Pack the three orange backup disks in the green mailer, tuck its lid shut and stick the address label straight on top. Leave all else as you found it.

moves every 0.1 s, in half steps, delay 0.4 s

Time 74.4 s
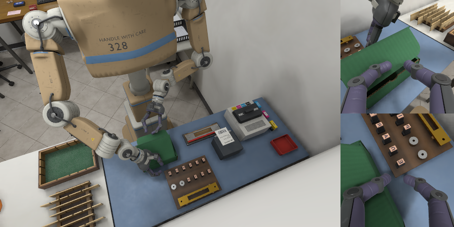C558 R491715304557581490484499401020t500481646i500518646e405634332 L478700345476549416404500527019t500519646i500483647e544656429

R499498504496500499500 L505510486i500496501
L505508488504500499500
R499498504498500499500
Li500495501
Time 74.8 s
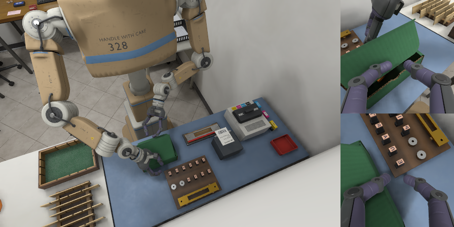C558 R491715304558580487484496401021t500481647i500518646e403635333 L479705342477554419404500527018t500519646i500484646e543655427

Li500494501
hold
hold
R499498504493500498500 L501500504i500493502
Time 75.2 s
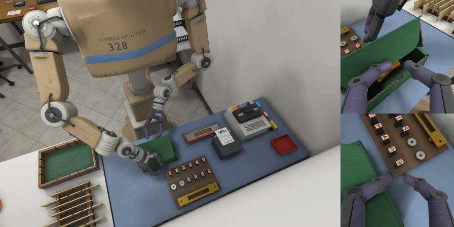C558 R491715304559580486484495401019t500482646i500518646e402635333 L479706340477556420404500527018t500519646i500484646e543655426

R499496504489500497500t500499500 L501504506
R498496509482500494500 L500508508
R497496511477500491500t500498501e473514509 L498512509
R497498511475500490500 L496510509i500494502
R497498511475498490500 L497508511
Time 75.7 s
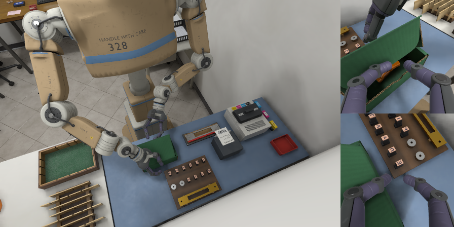C558 R491714304560579484484492402019t500482646i500518646e401636333 L479707340477556420404500528019t500519646i500483646e543655426

R495500512473500490500 L495508514
R495502512473500490500 L495504512
R497502511473500490500 L495502514
R497502511473500490500 L494500518
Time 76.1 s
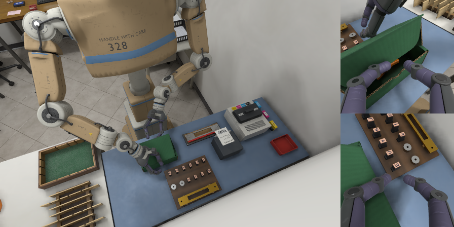C558 R491713305564572473483479404020t500481646i500518646e395639335 L479709342477556420404500527021t500519646i500481647e542656427

R496502509473500490500 L492498527i500497501e501502506
R496502509473500490500t500498500 L492496533
R496500509470500489500 L500494533i500502499
R496500509470500489500 L510492531i500504499
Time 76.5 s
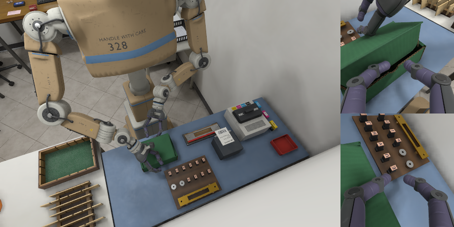C558 R491712306568562461481464409020t500482646i500518646e392643339 L478711345477556420404500527022t500519646i500480647e541657429

R496500509473500490500e515522527 L521494526
R496500509475500490500t500500499e517520527 L531496523i500503499
R496500509475500490500 L538496521
R496500507475500492500 L540496519
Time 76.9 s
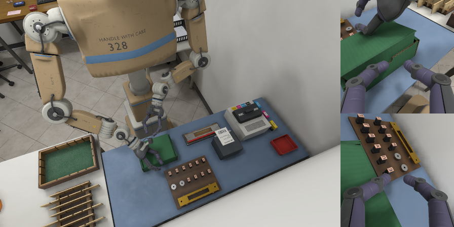C558 R490712307572549451478449417021t500481646i500518646e392647345 L477711351477556420404500527024t500519646i500478648e543657432

R498500507480500493500 L535498516
R498500507484500494500 L526498512
Rt500498501 L514498507
hold
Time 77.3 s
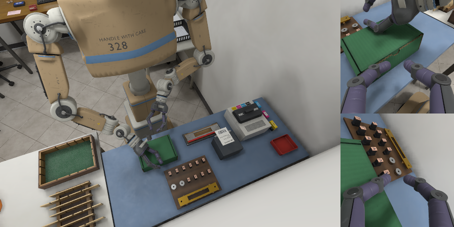C558 R490711308575536444475438426020t500482645i500518646e395651350 L485710355477556420404500527020t500519646i500482647e550656437

Rt500497501
hold
Rt500497500 L502496501t500501500i500499500
R499500502 L514492507498506492500e520490497
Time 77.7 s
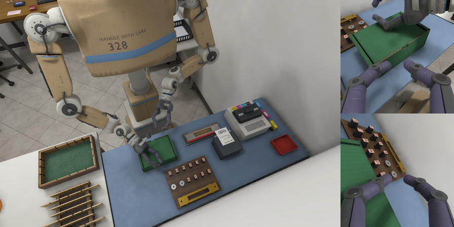C558 R490710308576529442473433431019t500483645i500518646e396652352 L489710357477556420404500528020t500519646i500482646e553654438

R499494502496500501500t500496500 L533486514496512484500e537480501
R497486503500500502500t500496501 L561480522491520473500e559466512
R491476506507496502500t500503500i500496500 L584478528487526464500e573454521
R485474506516490506500 L600488526483526459500e572448525
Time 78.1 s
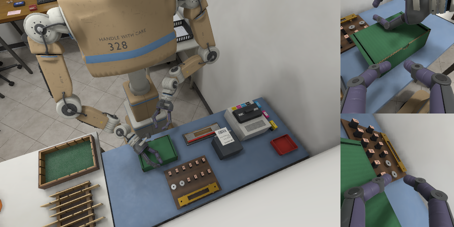C558 R490710308576529442473433431019t500482646i500518646e396652352 L490709357477556420404503529021t500520646i500482646e554654438

R478480503523482511500t500506500i500496500 L610498519481524457500e563448527
R474486503530476513500t500505500i500496500 L615506512479524458500e552452526
R468490504536472513500t500505500i500496500 L614512510479524460500e541456523
R466490504539470515500t500505500i500496500 L614514508479522460500e532464519
